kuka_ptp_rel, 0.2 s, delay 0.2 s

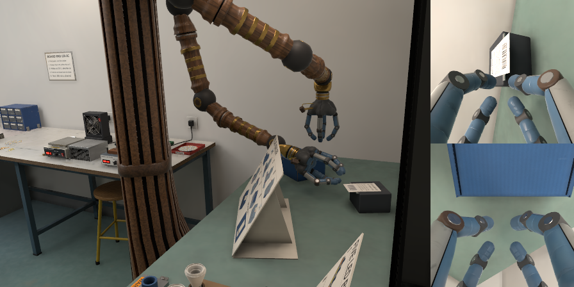R joints 6 58 -89 63 60 -77 0, 696 86 159, 0 0 -100, 50 87 0, 44, tips 0 -32 179, 31 0 179, 0 32 179, -31 0 179. L joints -10 7 -36 66 30 0 32, 627 -251 94, 67 -67 -32, -72 -48 -51, 34, tips 0 27 179, 26 0 179, 0 -27 179, -26 0 179. Torso joints 616. Base. Camera 36 -1544 629, 9 96 -27, 99 -11 -5

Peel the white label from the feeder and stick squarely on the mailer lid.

R: PTP_REL {A1 0.01, A2 0.00, A3 -0.02, A4 0.07, A5 -0.03, A6 -0.02, A7 0.06}
L: PTP_REL {A1 -6.92, A2 1.47, A3 5.27, A4 -3.41, A5 1.69, A6 2.97, A7 -1.41}
L: GRIP(33.6)
